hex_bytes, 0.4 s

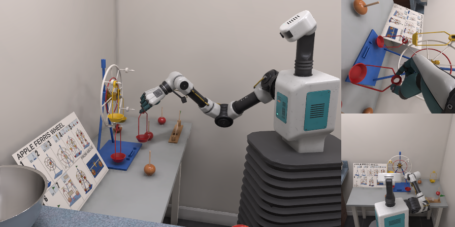R -111 529 1513, -59 74 31, -48 -2 -87, 13, tips 16 27 124, 16 65 125, 7 45 63, -10 42 56, -22 42 51. Base. Camera 738, 1 34 94, 100 -4 0

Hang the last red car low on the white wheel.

7628358A05A580F5B9FFF800800800800800800800800800800800800800800800800800800
